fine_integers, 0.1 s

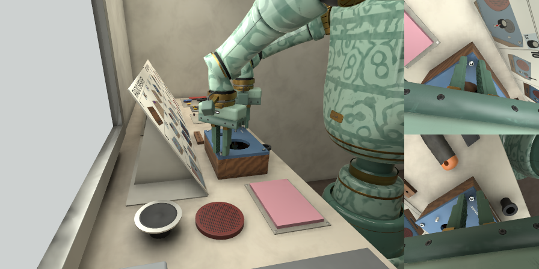R 400 -110 883, -1 1 -100, -98 20 1, 18. L 492 81 884, 1 0 -100, 76 -64 1, 18. Base. Camera 556 629 1145, -3 -93 -37, -100 4 -3
40012,-11012,88307,-19858,24342,134,1777,49248,8085,88409,28419,13214,96,1773,0,0,0

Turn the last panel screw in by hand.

39969,-10974,88260,-19855,24344,139,0,49205,8124,88357,28432,13187,100,0,-4,0,-3
